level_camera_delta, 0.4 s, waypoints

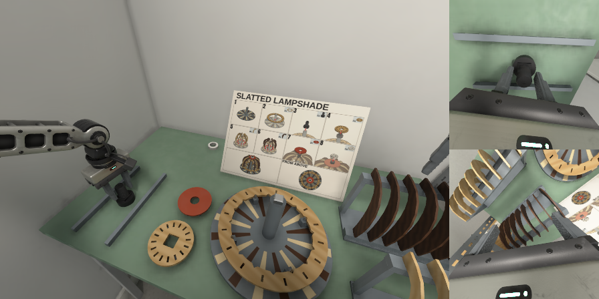R 412 232 196, 0 100 1, -66 0 75, 110. L -321 453 370, 0 100 0, -50 0 -87, 44. Base. Head 2 38. Camera 504, 0 62 78, 100 0 0

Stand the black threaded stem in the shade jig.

R500500500500500500500 L500497500500500500473 B499500500
